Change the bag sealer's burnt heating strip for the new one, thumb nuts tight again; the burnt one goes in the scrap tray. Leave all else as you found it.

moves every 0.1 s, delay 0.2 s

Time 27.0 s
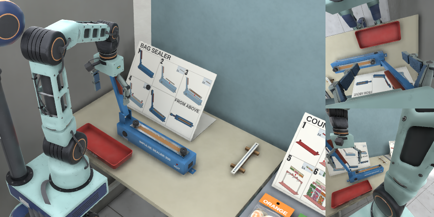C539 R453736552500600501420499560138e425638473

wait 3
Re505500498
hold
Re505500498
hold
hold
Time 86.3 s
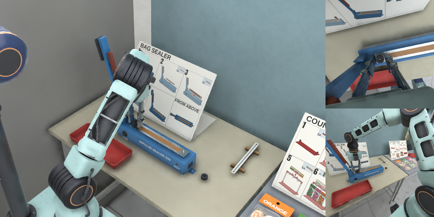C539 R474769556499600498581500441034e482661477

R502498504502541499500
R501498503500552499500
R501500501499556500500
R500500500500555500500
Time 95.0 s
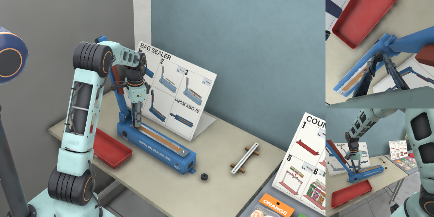C539 R475768556500600499464501593025e454654483

R499499503501445501500
R499499502501443501500
R500499502501443501500
R501499501501444501500
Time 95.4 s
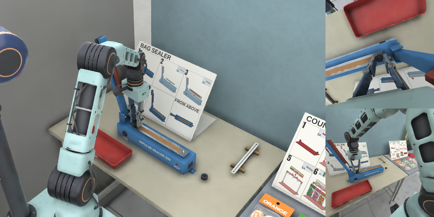C539 R475768556500600499409501541025e459654482

R501499501501445501500
R502499501501444501500
R503499501501443501500
R504499501501444501500
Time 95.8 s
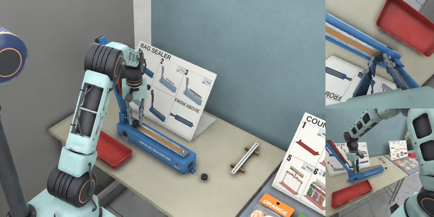C539 R474768556500600499404500471025e464654481

R505498501501445500500
R505498502500443500500
R506498503501444500500
R506498503501443500500
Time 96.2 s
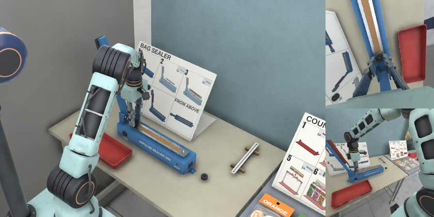C539 R473768556499600500456499410025e470656479

R507498504501444499500e519507495
R507498505502444499500
R506498505502444500500
R504498505502451499490
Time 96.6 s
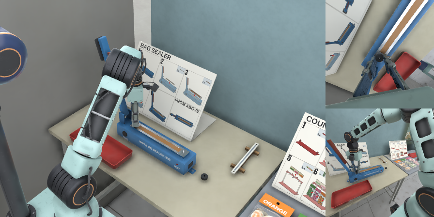C539 R473768555499600498537499407025e478659478

R504498505502472499490
R504498505502491499490
hold
hold
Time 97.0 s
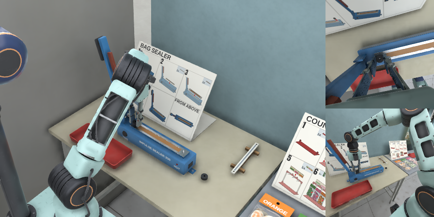C539 R474768555499600498581499441024e482660477

hold
hold
R500500500500500500500
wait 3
R501500501500500500510
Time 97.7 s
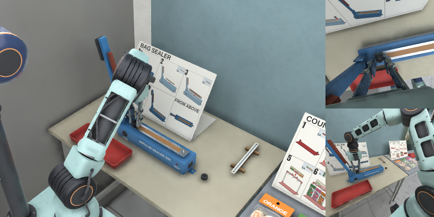C539 R474768555499600498581499441024e481660477

hold
hold
hold
R500500500501503500500
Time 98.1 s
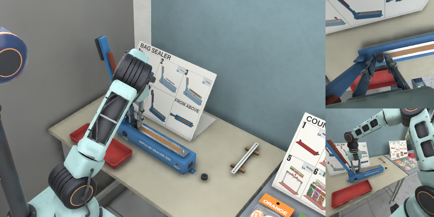C539 R474768556499600498581499441034e482660477

R501500502502522499500
R503498504501543499500
R502498504500553500500
R501500501500554500500
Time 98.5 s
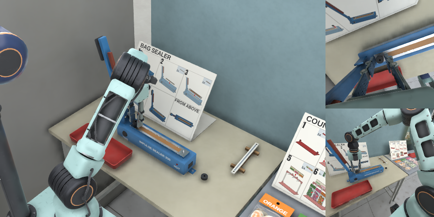C539 R475768557500600500549500413034e479659477

R500500500500555499500
R499500500500555499500
R500500501500555500500
R499500501500555500500
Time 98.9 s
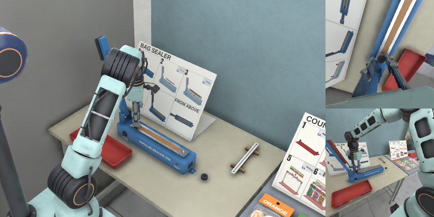C539 R475768556500600500479500402034e472656479

R499500501500555500500
R500500501500555499500
R500500501499554499500
R500500501500555500500
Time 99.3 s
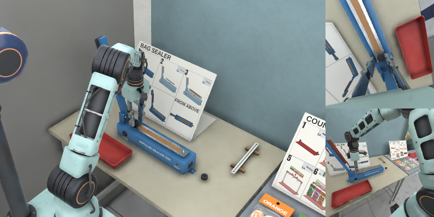C539 R475768556500600500414500449034e466655480

R500500500500555500500
R500500499500555500500
R500500500499555500500
R500500500499554500500
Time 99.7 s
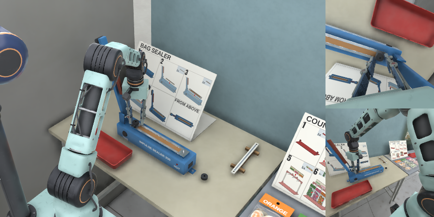C539 R475768557500600500405500530034e460654482

R500501500500554499500
R499500500500551499500
R499500499500533500500
R500500500500512500484
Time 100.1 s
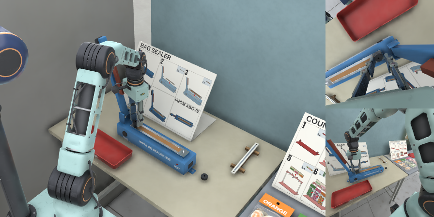C539 R475768557500600500455500589034e455654483

hold
R500500501500499500500
hold
hold
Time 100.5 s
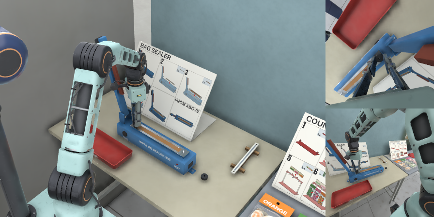C539 R475768556500600499465501594025e454654483

hold
R499500503501496500490
R499500503501477500500
R500500503501456501500
R500499503501446501500
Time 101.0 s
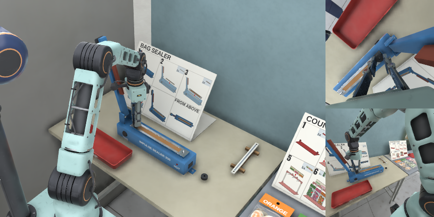C539 R475768556500600499459501591024e455654483

R500499503501443501500
R501499503501444501500
R501499502501444501500
R502499502502444501500
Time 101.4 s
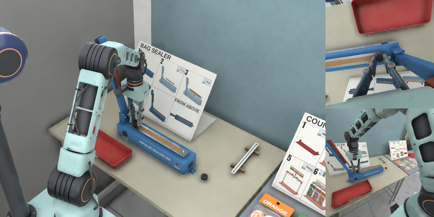C539 R474768556500600499407500536024e460654482

R502499502502443501500
R503499502501444501500
R504499502501444500500
R504499502501443500500
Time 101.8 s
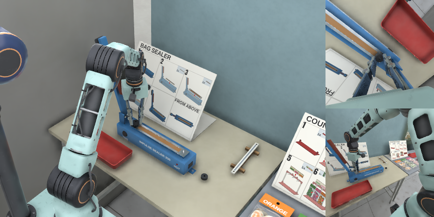C539 R474768556500600499415499447024e465655480

R505499503501443500500
R505498503501444501500
R506498504501444501500
R506498504502445500500e519506495
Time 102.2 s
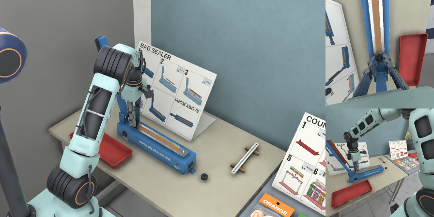C539 R473768556500600499472499404024e471656479

R506498505502444499500
R506498505502444500500
R506498506502448500500
R506498506503467500500
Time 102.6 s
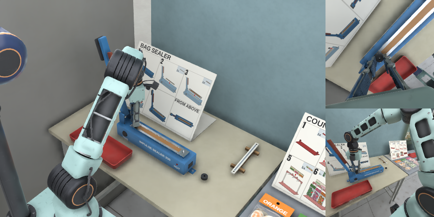C539 R473768555499600498552499415024e479659478

R506498507503487499500
hold
hold
R500501501500500500500
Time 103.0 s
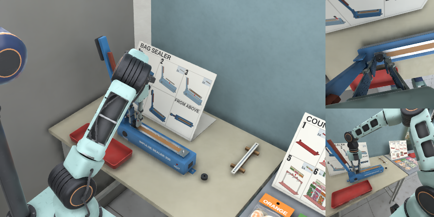C539 R473768555499600497581499441024e481660477

hold
hold
R501501501
R500500500500500500500
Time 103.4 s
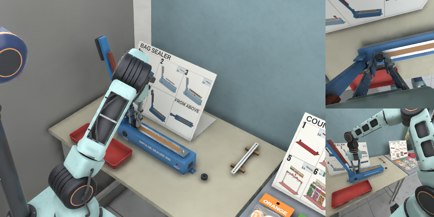C539 R473768555499600497580499440024e481660477

hold
hold
hold
R500500500500500500510
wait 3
R501500501501504499500
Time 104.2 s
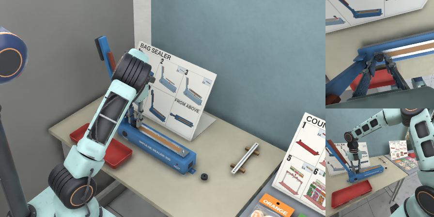C539 R473768555499600497580499440034e481660477

R503499504502524499500
R505498506502544499500
R503499505501553499500
R501500502500555500500
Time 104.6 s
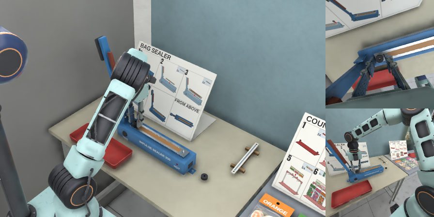C539 R474768556499600499564500423034e478659477

R499500500500556500500
R499500500500555500500
R498500501500554500500
R499500501500555500500
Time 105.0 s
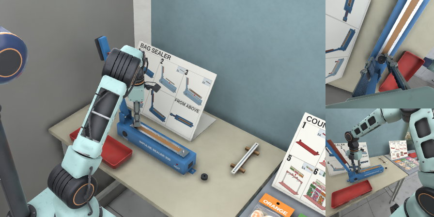C539 R475768556500600500486500401034e472656479

R499500502500555500500
R499500502500555499500
R500500502500554499500
R500500501500555500500
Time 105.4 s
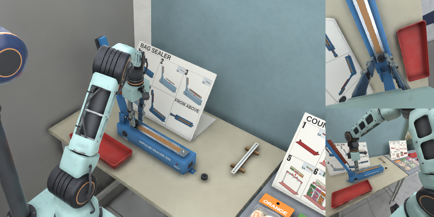C539 R475768557499600500418499443034e465655480

R500500500500555500500
R500500499500555500500
R500500500500555500500
R500500500499555500500
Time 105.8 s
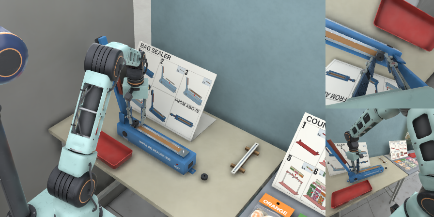C539 R475767557500600500402500522034e460654482

R500501500499555500500
R499501499499550499500
R500500499500530499500
R500500500500510500484
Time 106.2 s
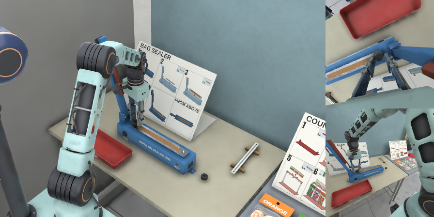C539 R475768557499600500449500586034e455654484

hold
hold
hold
hold
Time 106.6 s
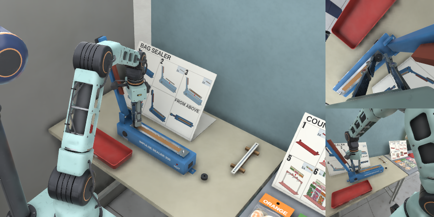C539 R475768556500600499465501594025e454654484

hold
R498500503501494500500
R498500503501474500490
R498499503501455500500
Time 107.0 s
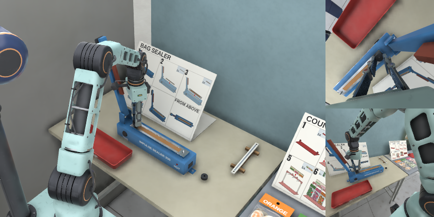C539 R475768556500600499464501593024e454654484

R499499502501446501500
R499499502501444501500
R500499501501444501500
R501499500501444501500
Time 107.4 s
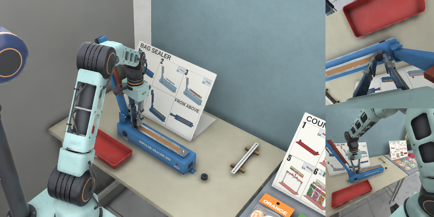C539 R475768557500600499415501552024e459654482

R502499500501445501500
R503499500500445501500
R504498500500445500500
R505498500500444500500
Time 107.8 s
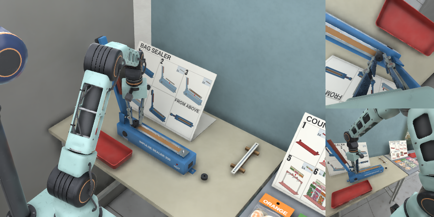C539 R474768557500600500407500463024e464654481

R506498501500445500500
R507498501501446500500
R508498502501445500500
R509498503501445499500
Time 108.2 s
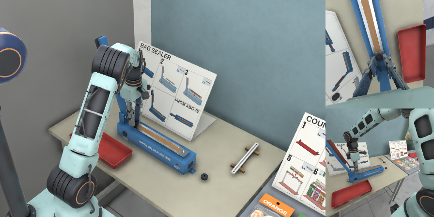C539 R473768556499600499456499410024e470655479

R509498504501445499500
R509498505502445499500
R509497506502445499500e520507495
R509497507503450499500e518507495
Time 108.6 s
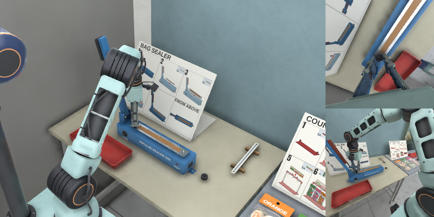C539 R473768555498600498536499407024e476658478

R508495508503470499500
R508494509503490499500
hold
hold
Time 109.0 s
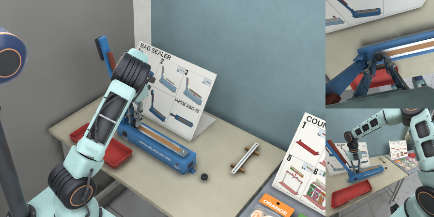C539 R473768555498600497581499442024e481660477

R508487508
R510480508504502498500
R522478502504505498500
R536482493503508498500
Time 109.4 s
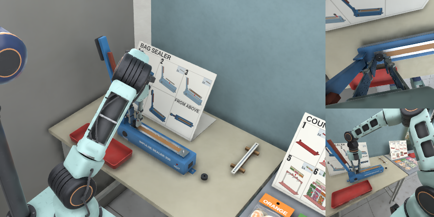C539 R474767555498600497582500442024e481660476

R542495486500511500503
R528500491
R510501496500503500500
hold
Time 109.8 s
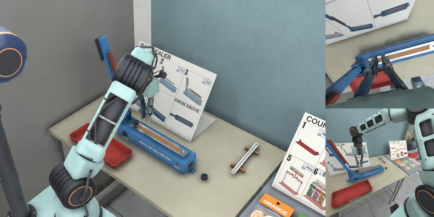C539 R489761553500600500574500433017e483658471

R499500501500500500500
R500500500
hold
R500500500500500500519
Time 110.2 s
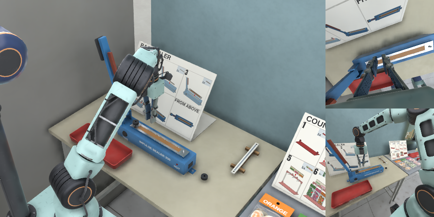C539 R489761553500600500573500432017e483658471

hold
hold
hold
hold
